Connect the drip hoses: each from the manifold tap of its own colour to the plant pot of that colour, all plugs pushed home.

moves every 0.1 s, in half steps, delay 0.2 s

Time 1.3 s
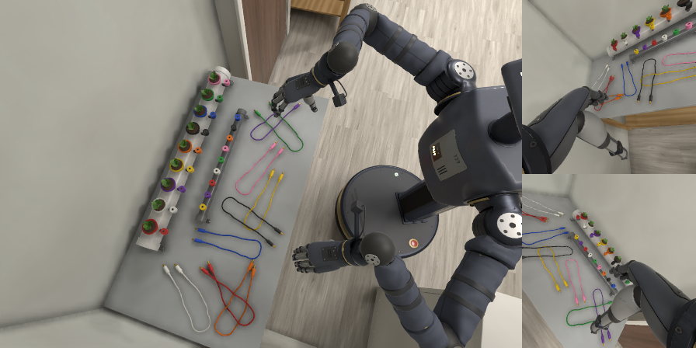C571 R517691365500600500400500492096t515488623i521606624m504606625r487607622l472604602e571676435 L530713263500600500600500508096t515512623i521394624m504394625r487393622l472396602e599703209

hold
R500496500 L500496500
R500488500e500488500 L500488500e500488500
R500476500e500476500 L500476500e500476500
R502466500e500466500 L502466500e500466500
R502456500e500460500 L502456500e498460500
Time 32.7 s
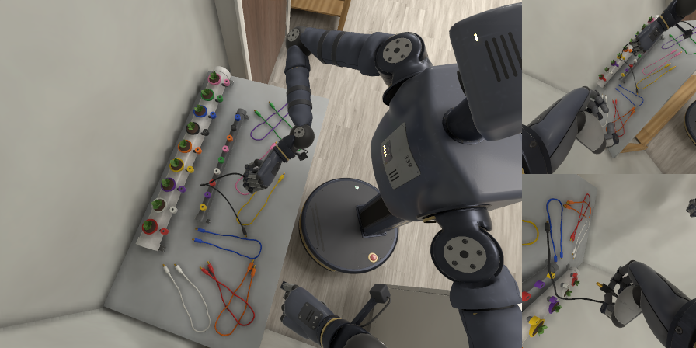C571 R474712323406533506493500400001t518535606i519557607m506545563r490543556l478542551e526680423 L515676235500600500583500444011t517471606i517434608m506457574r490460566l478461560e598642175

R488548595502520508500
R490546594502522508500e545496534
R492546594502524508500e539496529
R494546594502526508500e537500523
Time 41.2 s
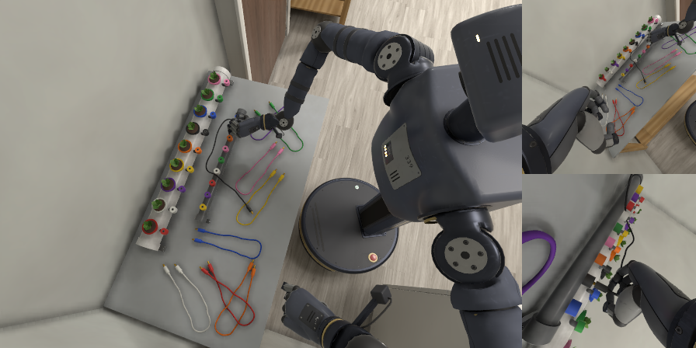C571 R457751393422517560439499421000t516538605i519553608m507543564r490541557l478541552e544687431 L516676235500600500583500444011t517471606i517434608m506457574r490460566l478461560e598642175

R502526508m500501499r500501499l500501499
R504530508
R508532506
R506528508r499502499
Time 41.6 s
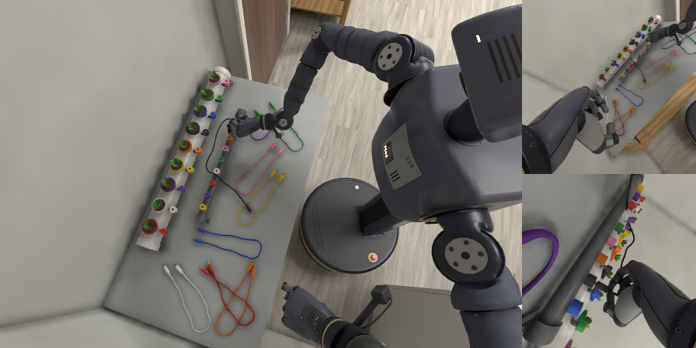C571 R456752393422517560439499421000t515539604i519554608m507545563r490542556l478542551e544688431 L516676234500600500583500444011t517471606i517434608m506457574r490460566l478461560e598642175

R504528508
hold
R508528506
hold
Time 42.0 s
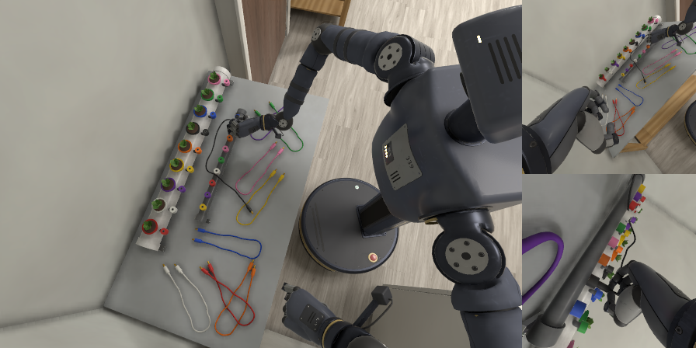C571 R456753394422516560439498421000t514540603i519554608m507545562r490543556l478542551e544689431 L516676234500600500583500444011t517471606i517434608m506457574r490460566l478461560e598642175

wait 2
R504512504
R502500500t505514493
R500498500t504509496i503487491m500500503r500499502l500499501
Rt503500500i500499496m500499506r500497506l501499503
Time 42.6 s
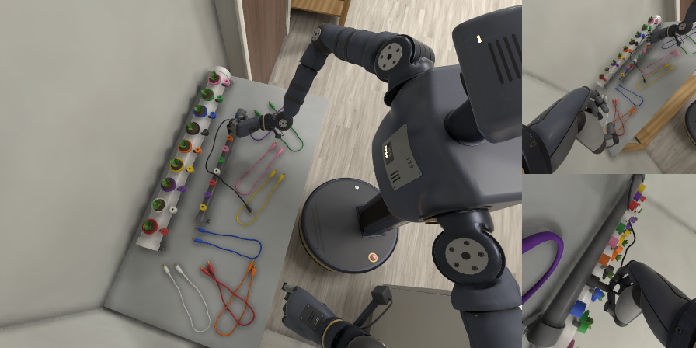C571 R456753394422518560439499421000t515540603i519554609m507545562r490543556l478542551e544688431 L515676234500600500583500444011t517471606i517434608m506457574r490460566l478461560e598642175

Rt502492503i499507499m500497509r500498509l501497506
Rt502491504i499508500m499499509r500499507l501498507
Rt501492503i499507500r500500504
Rt501497501i500503500r500500502l500500502
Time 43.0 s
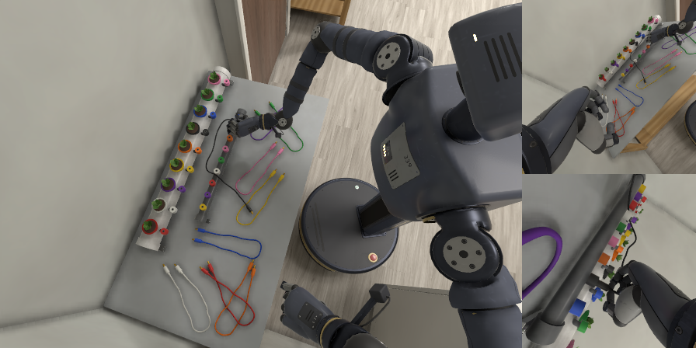C571 R456752394422517560439500421000t517536605i518558607m507542570r490541563l479539556e544688431 L515676235500600500583500444011t517471606i517434608m506457574r490460566l478461560e598642175

Rm500501501l500500501
R504498498t500501500i500499500e494494500
R518488487
R531474475498500498500
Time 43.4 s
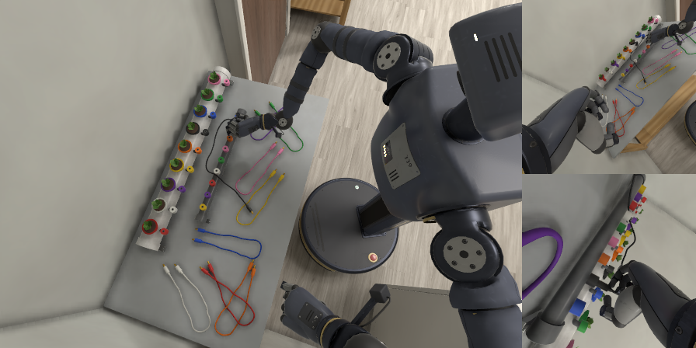C571 R456752394422517560439500421007t518531607i518563608m506543574r490541566l478539559e544687431 L515676235500600500583500444011t517471606i517434608m506457574r490460566l478461560e598642175

R541454468492502488500
R541434468485504481500t500496500i500503500
R535424469479506475500
R529424465477506473500
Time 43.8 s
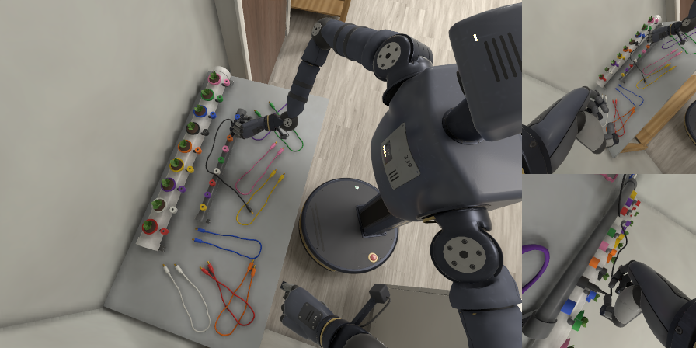C571 R463745388424524560438500421006t518532607i518563608m506543574r490541566l478539559e546682436 L515676235500600500583500444011t517471606i517434608m506457574r490460566l478461560e598642175

R522434449477506473500
R518452433477504473500e474486493
R511474420477504471500
R507492414477506471500
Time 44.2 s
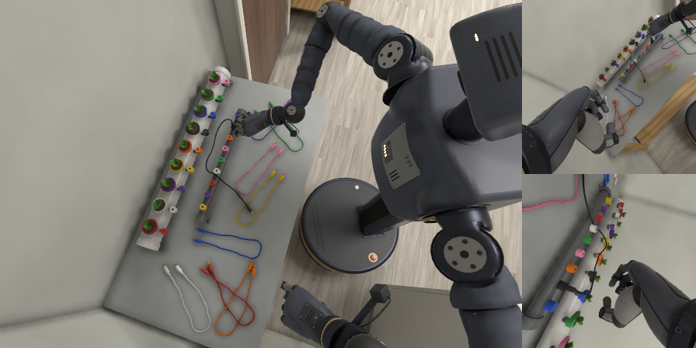C571 R469731379433548557435500424011t518528607i518565608m506544574r490541566l478539559e544675438 L515676235500600500583500444011t517471606i517434608m506457574r490460566l478461560e598642175

R503506414475506473500
R503516414475506473500
R503524416475506473500e456528450
R503530418475506473500e460528449
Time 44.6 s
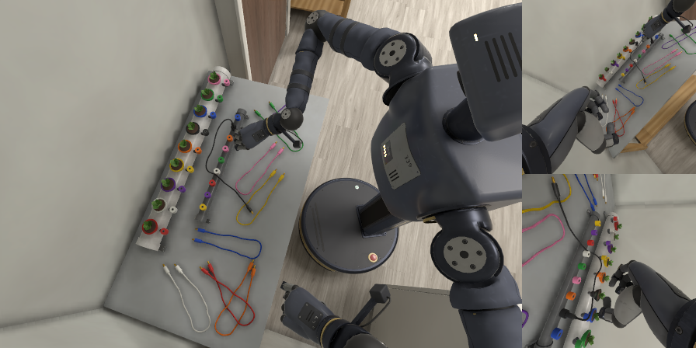C571 R471731360447570548433500426011t518528607i518566608m506544574r490541566l478539559e535681429 L515676235500600500583500444011t517471606i517434608m506457574r490460566l478461560e598642175

R501536420475506475500e468530451
R501540422473504475500e474530451
R501540422473504475500
R503538422473506475500
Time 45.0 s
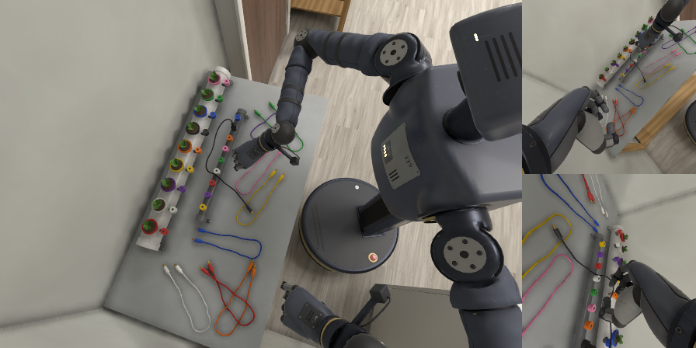C571 R472739342465586536429500429011t518528607i518566608m506544574r490541566l478539559e527687418 L515676235500600500583500444011t517471606i517434608m506457574r490460566l478461560e598642175

R503532418473506475500
R503530418473506477500
R503536422473504477500
R503546430473504477500
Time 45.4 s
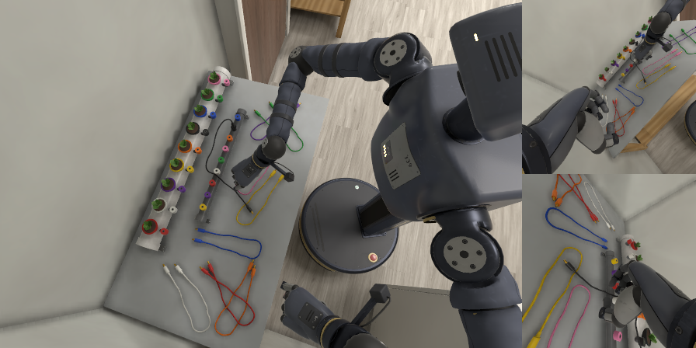C571 R474747324483597519427500432011t518528607i518566608m506544574r490541566l478539559e524694407 L515676235500600500583500444011t517471606i517434608m506457574r490460566l478461560e598642175

R502552452477504481500
R501552472486504489500e505518480
R500542488492502494500
R500528496
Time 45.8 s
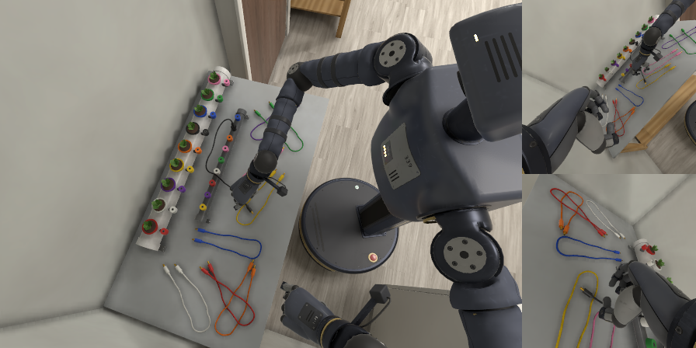C571 R475757311499600502424501434011t518528607i518566608m506544574r490541566l478539559e524700400 L515676235500600500583500444011t517471606i517434608m506457574r490460566l478461560e598642175

R500514500
R500506500
hold
hold
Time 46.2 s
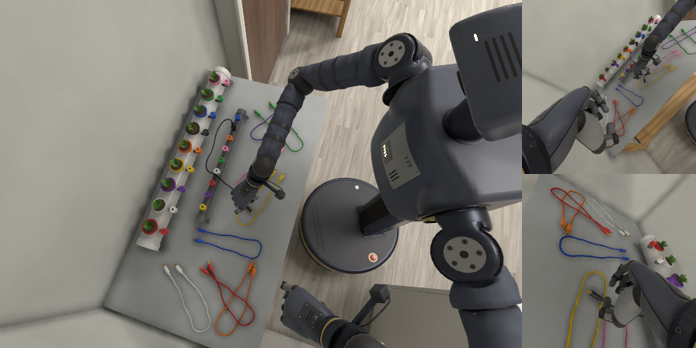C571 R475762309500600500424500435011t518528607i518566608m506544574r490541566l478539559e524701399 L515676235500600500583500444011t517471606i517434608m506457574r490460566l478461560e598642175

hold
R496524504500508500500
R492546504500514500500
R494552502500512500500
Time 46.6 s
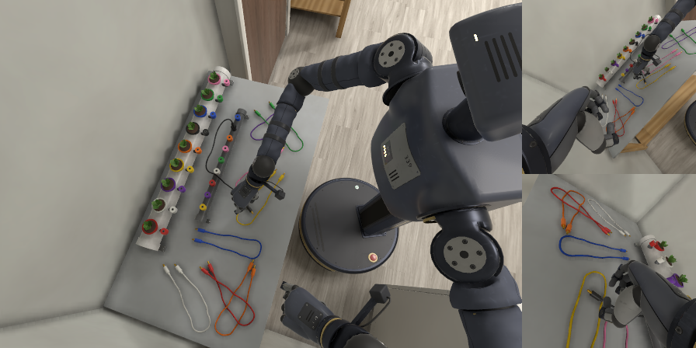C571 R474764310500600500423500436011t518528607i518566608m506544574r490541566l478539559e525702398 L515676235500600500583500444011t517471606i517434608m506457574r490460566l478461560e598642175

R498546502
R500538502
R500530502
R500520500
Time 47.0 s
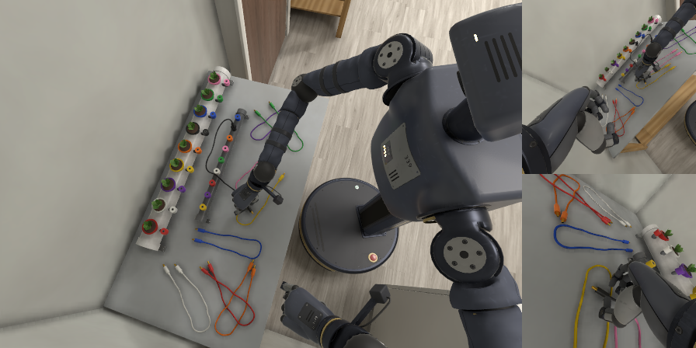C571 R474774310500600500420500441011t518528607i518566608m506544574r490541566l478539559e528706395 L515676235500600500583500444011t517471606i517434608m506457574r490460566l478461560e598642175

R500512500
R500506500
hold
Ri499500500
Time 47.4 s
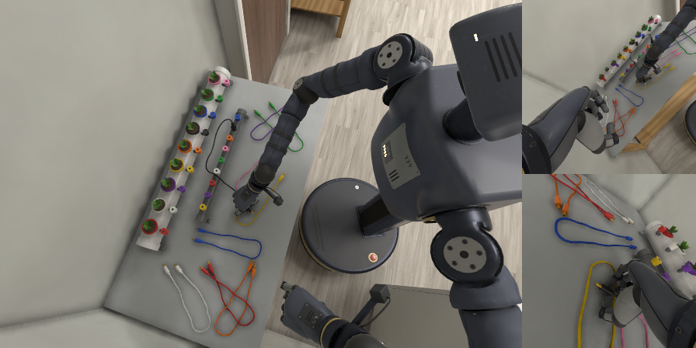C571 R473777310500600500420500441011t518528607i518565608m506544574r490541566l478539559e529707394 L515676235500600500583500444011t517471606i517434608m506457574r490460566l478461560e598642175

Rt500504500i500496501
Rt500505500
Ri501495500
Rt500503500i501495500
Ri501495500
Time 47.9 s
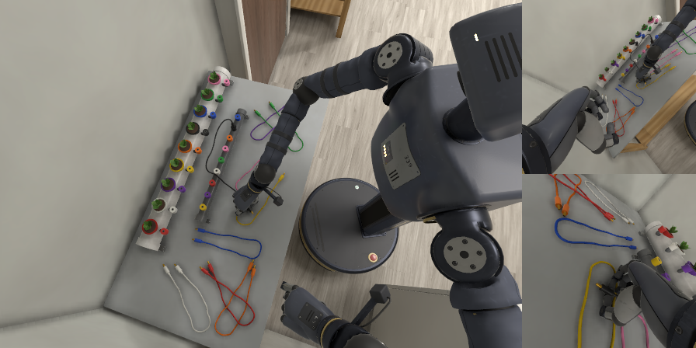C571 R474777310500600500420500441005t518532607i518562608m506544574r490541566l478539559e529707394 L515676235500600500583500444011t517471606i517434608m506457574r490460566l478461560e598642175

Ri500495500
Rt500504497i500494497m500500499r500500499l501500499
Rt501512493i502489493m500500497r500500497l501501498
Rt502518489i503485489l501501497
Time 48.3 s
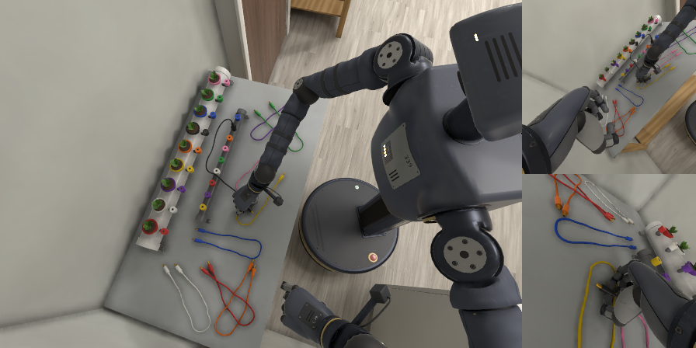C571 R474777310500600500420500441003t518533607i518558608m506544574r490541566l478539559e529707394 L515676235500600500583500444011t517471606i517434608m506457574r490460566l478461560e598642175

Rt502516490m500500497r500500497
Rt503517490i503483490m500500497r500500497l501500498
Rt503517491m500500497l500500498
Rm500500497r500500497l500500498
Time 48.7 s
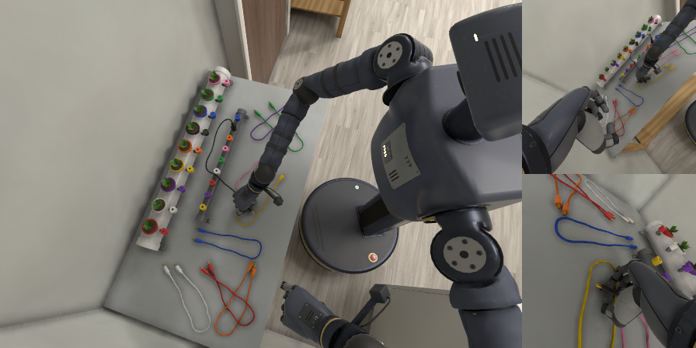C571 R474777310500600500420500441000t517535605i520557606m506544570r490541562l479540556e529707394 L515676235500600500583500444011t517471606i517434608m506457574r490460566l478461560e598642175

Rm500500497l500500498
R500498500m500500497r500501497l500501498
R500488500
R498476502502498502500m500500497r500501498l500501498
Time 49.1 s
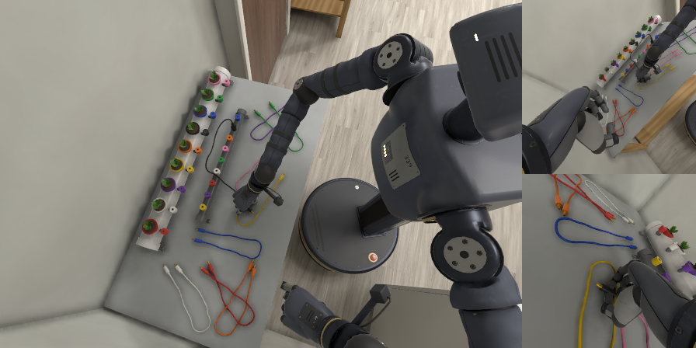C571 R474777310500600500420500441000t518535605i519557607m506544566r490541559l479540553e529707394 L515676235500600500583500444011t517471606i517434608m506457574r490460566l478461560e598642175

R496460508506496506500
R497446516512496510500m500501498r500501498l500501499e485476521
R495436528521492515500
R493432538527490519500
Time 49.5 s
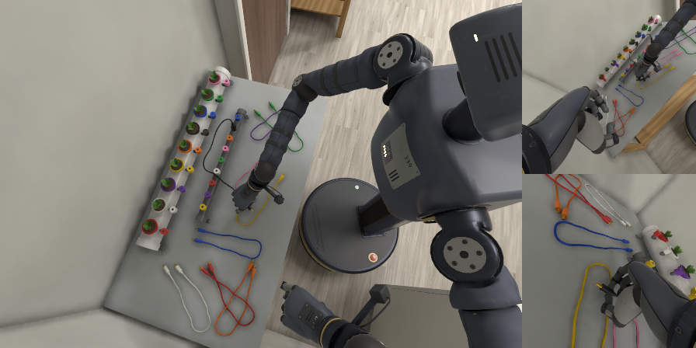C571 R473769312496600504421500439000t518535605i519557607m506544563r490542557l478541551e527704397 L515676235500600500583500444011t517471606i517434608m506457574r490460566l478461560e598642175

R490432546527488523500
R488434550527488525500
R490440554529488525500
R488444556527488525500
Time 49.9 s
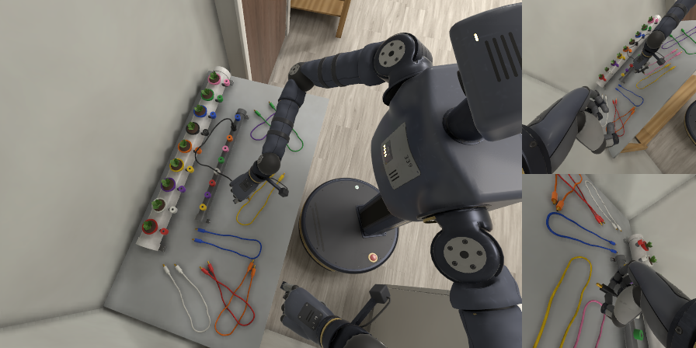C571 R470755322479595522426499433000t518535605i519557607m506545563r490542556l478542551e524697404 L515676235500600500583500444011t517471606i517434608m506457574r490460566l478461560e598642175

R488446560527488525500
R486446565527488525500e502462544
R486450565525488527500e506462546
R482452565523490527500
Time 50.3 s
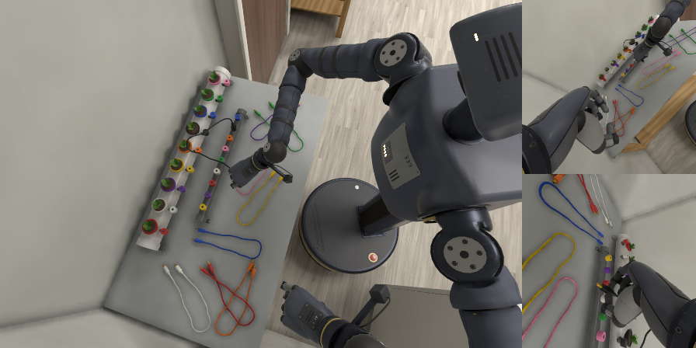C571 R467742335459583537433500426000t518535605i519557607m506545563r490542556l478542551e525690413 L515676235500600500583500444011t517471606i517434608m506457574r490460566l478461560e598642175

R480456565523488527500
R477458567523488529500
R473464569523488529500
R469470569523488529500
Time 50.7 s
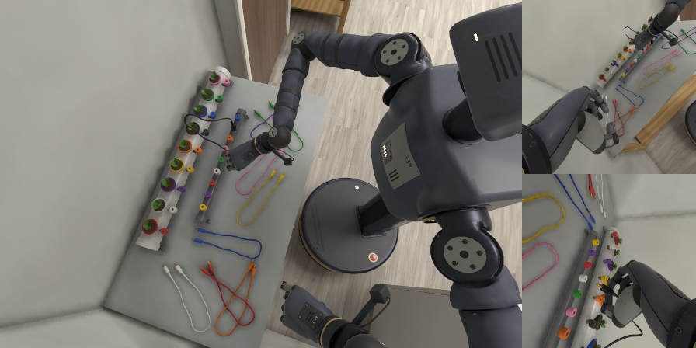C571 R462732350440565546439500420000t518535605i519557607m506545563r490542556l478542551e528683423 L515676235500600500583500444011t517471606i517434608m506457574r490460566l478461560e598642175

R463480569521488531500
R459492568519488531500e527480531
R452504566519490531500
R450514562519490531500
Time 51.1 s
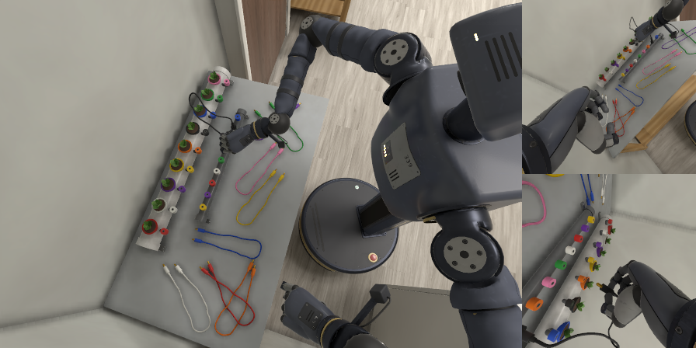C571 R453726365423542548447500415000t518535605i519557607m506545563r490542556l478542551e535678431 L515676235500600500583500444011t517471606i517434608m506457574r490460566l478461560e598642175

R454540554517490527500
R454558544513490524500
R449556536507494514500
R445542530
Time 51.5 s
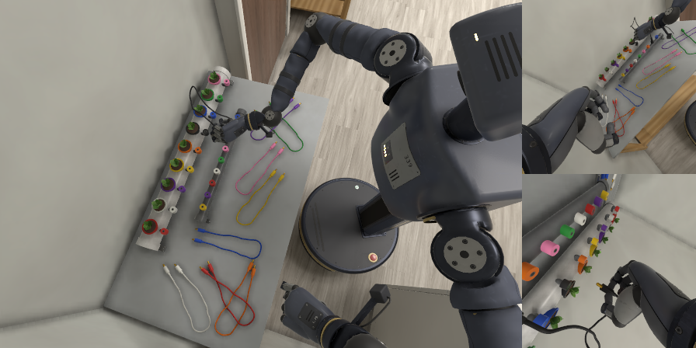C571 R443733376414520546453500412000t518535605i519557607m506545563r490542556l478542551e538682431 L515676235500600500583500444011t517471606i517434608m506457574r490460566l478461560e598642175

R449524526e479506481
R455510524
R467502519
R478502511
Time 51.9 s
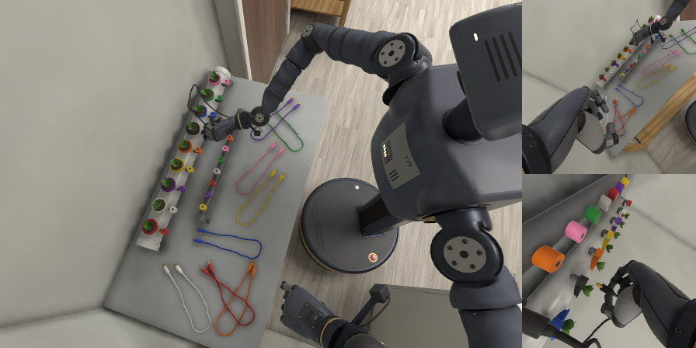C571 R432739382413518546454500411000t518535605i519557607m506545563r490542556l478542551e534684427 L515676235500600500583500444011t517471606i517434608m506457574r490460566l478461560e598642175

R488502504
R496504502
R500504500
hold
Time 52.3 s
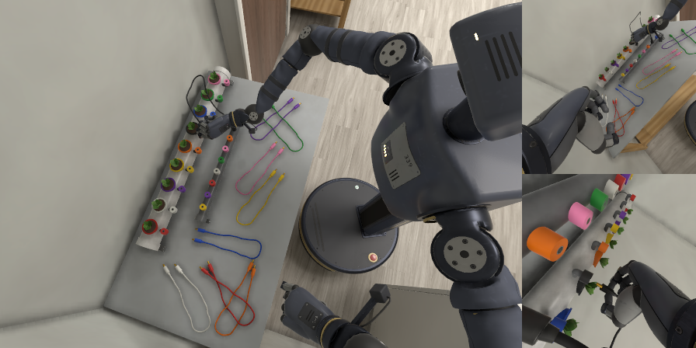C571 R429740384413518546454500411000t518535605i519557607m506545563r490542556l478542551e533685426 L515676235500600500583500444011t517471606i517434608m506457574r490460566l478461560e598642175

hold
hold
R500508498
R500516498
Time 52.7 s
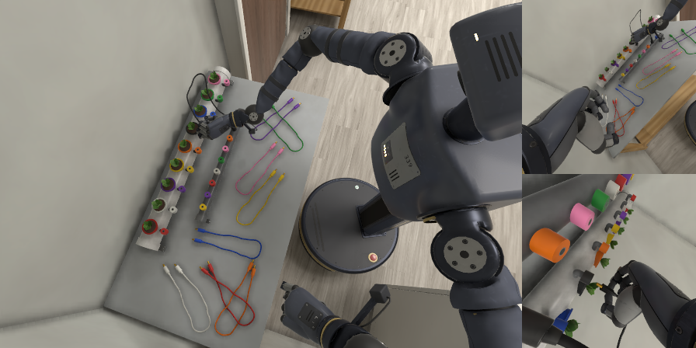C571 R429740384413518546454500411000t518535605i519557607m506545563r490542556l478542551e533685426 L515676235500600500583500444011t517471606i517434608m506457574r490460566l478461560e598642175

R500518498
R500512500
R502506498t502516491i504483488r500501500
R504504498
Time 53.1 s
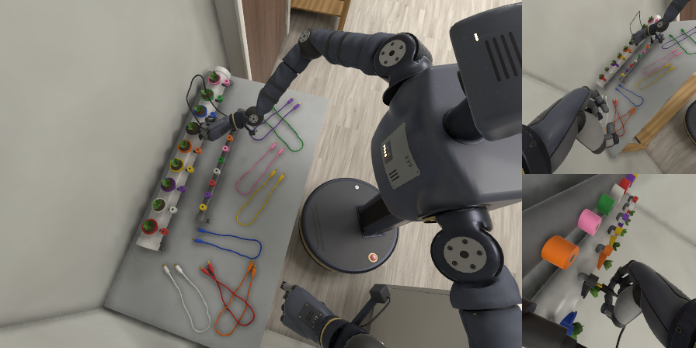C571 R428743384413518546454500411000t518535605i519557607m506545563r490542556l478542551e533687424 L515676235500600500583500444011t517471606i517434608m506457574r490460566l478461560e598642175

R506504500
hold
R504504502
R504504500
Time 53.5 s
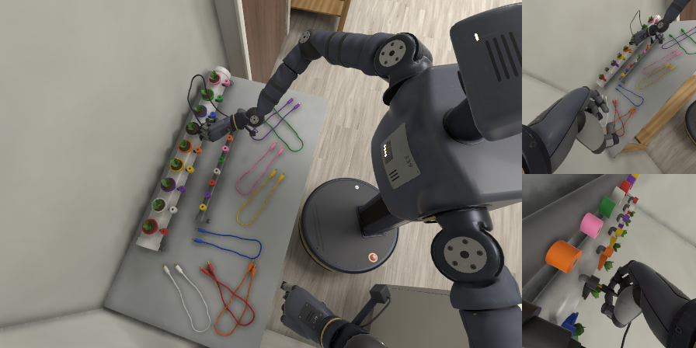C571 R429744383413518546454500411000t517535605i519557607m506545563r490543556l478542551e533687424 L515676235500600500583500444011t517471606i517434608m506457574r490460566l478461560e598642175

R506504500
R506506502
R504506502
R502508500
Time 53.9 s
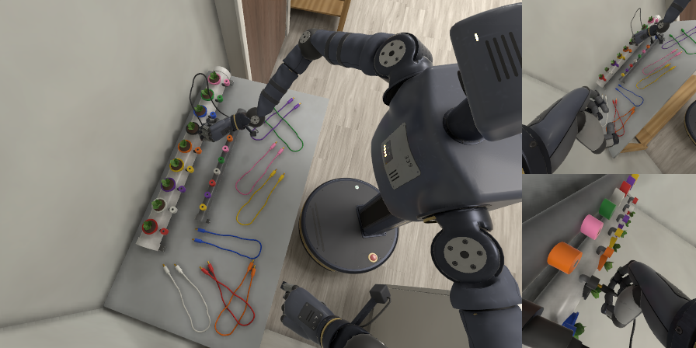C571 R430744383413518546453500411000t517535605i519557607m506545563r490543556l478542551e533687424 L515676235500600500583500444011t517471606i517434608m506457574r490460566l478461560e598642175

hold
R504508500
hold
hold
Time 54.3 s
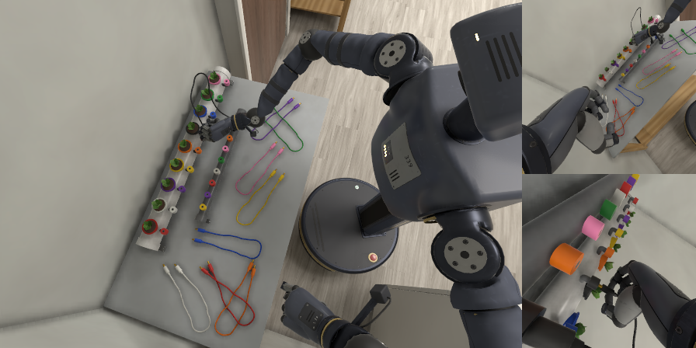C571 R430744383413517546453499412000t517535605i519557607m506545563r490543556l478542551e533688424 L515676235500600500583500444011t517471606i517434608m506457574r490460566l478461560e598642175

hold
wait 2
R504508500
R506512500
R502512500
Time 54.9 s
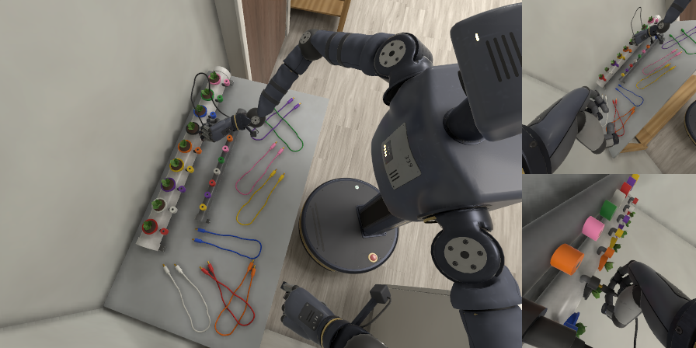C571 R430744383413517546453499412000t517535605i519557607m506545563r490543556l478542551e533688424 L515676235500600500583500444011t517471606i517434608m506457574r490460566l478461560e598642175

R498512500
R500510502
hold
R506508500
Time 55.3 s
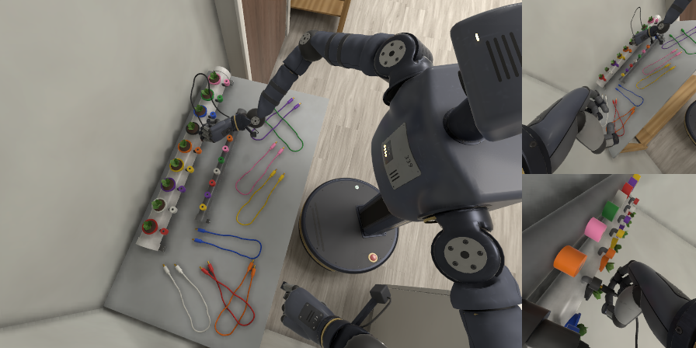C571 R430745383413517546453499412000t516535605i519557607m506545563r490543556l478542551e533688423 L515676235500600500583500444011t517471606i517434608m506457574r490460566l478461560e598642175

Rt504516492
hold
hold
hold
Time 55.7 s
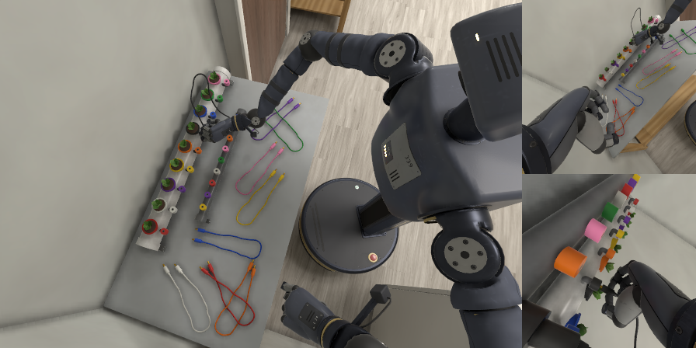C571 R430745383413517546453499412001t517535606i519557607m506545563r490543556l478542551e533688424 L515676235500600500583500444011t517471606i517434608m506457574r490460566l478461560e598642175

hold
R502506502t503511495i503488493
R502502502t501503499i501497499
R502500502t500499500i500501500
R502496500t500498500i500502500
